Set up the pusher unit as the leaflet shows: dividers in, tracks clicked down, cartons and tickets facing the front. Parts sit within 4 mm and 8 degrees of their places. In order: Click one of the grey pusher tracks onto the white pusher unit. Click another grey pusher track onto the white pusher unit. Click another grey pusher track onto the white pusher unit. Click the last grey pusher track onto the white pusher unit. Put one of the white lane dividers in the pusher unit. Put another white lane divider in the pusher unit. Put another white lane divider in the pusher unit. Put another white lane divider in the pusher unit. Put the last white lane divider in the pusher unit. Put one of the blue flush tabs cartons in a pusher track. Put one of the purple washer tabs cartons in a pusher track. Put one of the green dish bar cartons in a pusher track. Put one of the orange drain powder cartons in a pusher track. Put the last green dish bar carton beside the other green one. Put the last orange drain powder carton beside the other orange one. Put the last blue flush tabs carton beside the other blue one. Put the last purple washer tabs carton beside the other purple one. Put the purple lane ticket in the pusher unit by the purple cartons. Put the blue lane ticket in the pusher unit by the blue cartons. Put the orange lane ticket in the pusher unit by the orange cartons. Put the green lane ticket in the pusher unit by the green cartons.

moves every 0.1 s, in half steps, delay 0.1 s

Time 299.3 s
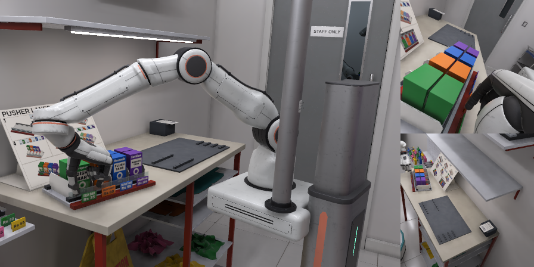C513 R416614534491598519566491575038t521526676i521607678m509563600r486558588l469556579e494516524

R526432489r500500503
R549426478r500500503
R566428468m500500501
R573442463r500500502
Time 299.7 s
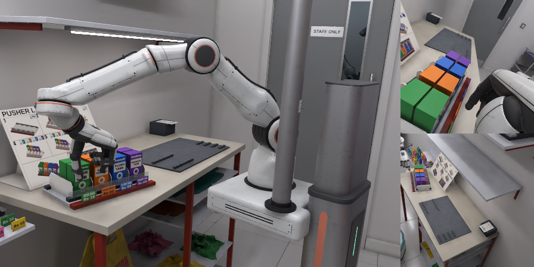C513 R421600532491598519566491575038t521526676i521608678m509562605r486557592l470556584e501507525

R567456466
R549478478
R532492486
R515498494
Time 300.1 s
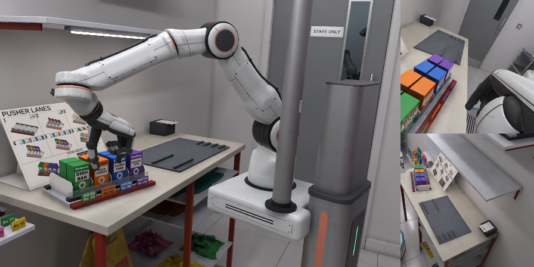C513 R435591525490598520566492575038t521526676i521608678m509562605r486557594l470556584e512497524

hold
R502500502
hold
hold
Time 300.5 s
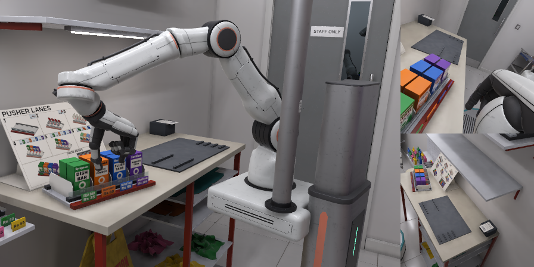C513 R436591524491598520566491575038t521526676i521608678m509562605r486557594l470556584e512497524

hold
R502498500
hold
hold
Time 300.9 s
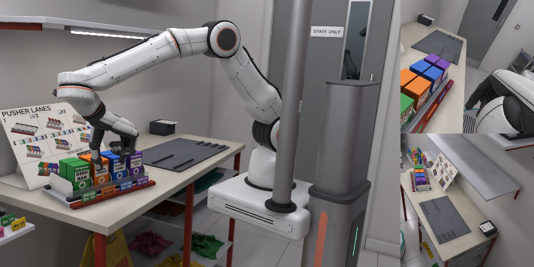C513 R436591524491598520566491575038t521526676i521608678m509562605r486557594l470556584e512497524

hold
hold
hold
